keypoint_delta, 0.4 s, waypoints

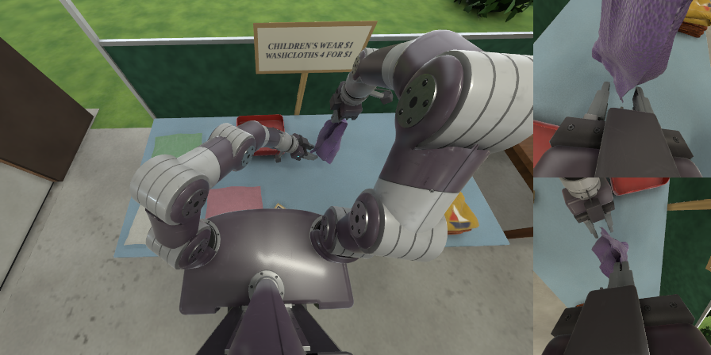R 234 477 443, 3 97 25, -4 -25 97, 2. L 197 679 436, 78 61 13, 16 0 -99, 44. Base. Camera 841, 0 91 42, 100 0 0

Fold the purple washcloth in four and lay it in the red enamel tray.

R500500500499498504499501495 L502502500494499540507500461 B500500500
